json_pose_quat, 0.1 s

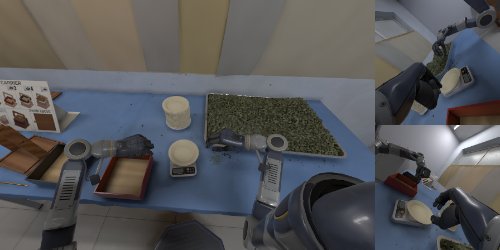R 407 -188 890, 30 57 -77, 36 68 64, 22, tips 15 28 124, 24 65 125, 7 65 125, -10 40 66, -21 39 60. L 431 76 890, 19 -48 -85, 3 87 -49, 0, tips 21 -44 80, 17 -48 125, 6 -43 75, -10 -40 66, -22 -38 60. Base. Head -12 47. Camera 111 -16 1382, 67 -14 -73, -21 -98 0
{"right": {"position": [0.407, -0.188, 0.890], "rotation": [0.083, 0.227, 0.912, 0.331], "gripper": 0.022, "thumb": [0.015, 0.028, 0.124], "index": [0.024, 0.065, 0.125], "middle": [0.007, 0.065, 0.125], "ring": [-0.010, 0.040, 0.066], "little": [-0.021, 0.039, 0.060]}, "left": {"position": [0.431, 0.076, 0.890], "rotation": [0.098, -0.012, 0.963, -0.251], "gripper": 0.000, "thumb": [0.021, -0.044, 0.080], "index": [0.017, -0.048, 0.125], "middle": [0.006, -0.043, 0.075], "ring": [-0.010, -0.040, 0.066], "little": [-0.022, -0.038, 0.060]}, "base": [0.000, 0.000, 0.000], "head": [-0.209, 0.819]}

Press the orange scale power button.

{"right": {"gripper": 0.021, "thumb": [0.015, 0.029, 0.124], "ring": [-0.010, 0.040, 0.065]}, "left": {"position": [0.407, 0.030, 0.878], "rotation": [0.126, -0.008, 0.962, -0.244], "thumb": [0.022, -0.044, 0.080], "index": [0.017, -0.049, 0.124], "middle": [0.006, -0.043, 0.074]}}
